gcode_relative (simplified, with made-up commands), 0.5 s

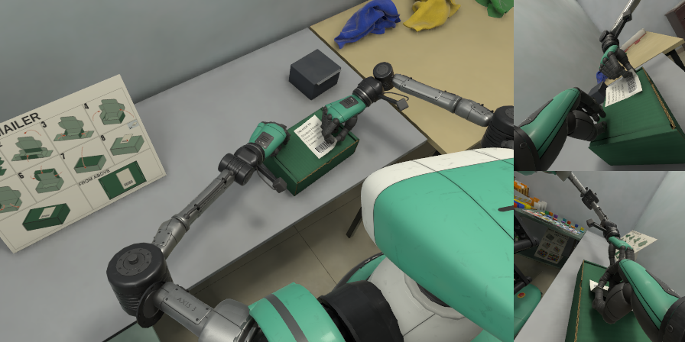R 475 -190 889, -23 41 -88, 8 91 41, 0, tips 18 39 106, 19 50 108, 7 45 63, -10 43 56, -22 41 51. L 533 -69 889, 27 -44 -86, -39 76 -51, 6, tips 15 -37 124, 21 -58 126, 4 -58 125, -12 -58 122, -28 -61 109. Base. Camera 14 300 1777, 45 -26 -85, -47 -88 2

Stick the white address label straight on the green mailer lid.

T1 G91 G1 X-0.3 Y-1.4 Z-5.6 A0.3 B-0.5 C0.7 S0.0
T2 G91 G1 X0.0 Y0.0 Z0.0 A0.0 B0.0 C0.0 S21.3
